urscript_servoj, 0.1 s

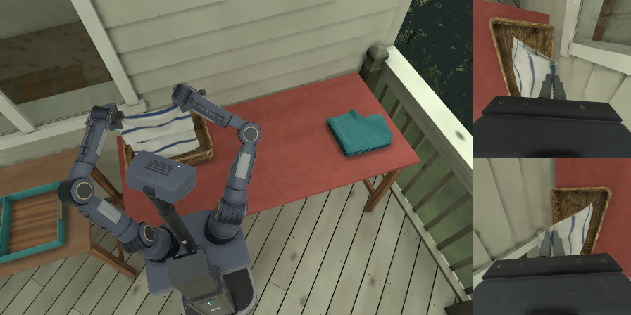R joints 19 45 90 73 -85 93 -49, 583 -126 1283, 59 5 -81, -81 -8 -59, 4. L joints -3 18 22 74 -37 63 -65, 582 172 1283, 59 -5 -81, 81 0 59, 5. Torso joints 569. Base. Camera -474 -166 2403, 52 -9 -85, -27 -96 -7
servoj([0.3375, 0.7918, 1.5673, 1.2668, -1.4839, 1.6183, -0.8567]) # right
rq_move(245) # right
servoj([-0.0587, 0.3133, 0.3843, 1.2927, -0.6504, 1.1012, -1.1378]) # left
rq_move(245) # left
set_torso([0.569])
set_base([0.000, 0.000, 0.0000])

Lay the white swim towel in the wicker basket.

servoj([0.3833, 0.8025, 1.5650, 1.3490, -1.4837, 1.5771, -0.8103]) # right
rq_move(255) # right
servoj([-0.0371, 0.2955, 0.3746, 1.3759, -0.6518, 1.0309, -1.1193]) # left
rq_move(247) # left
set_base([0.000, 0.000, 0.0001])
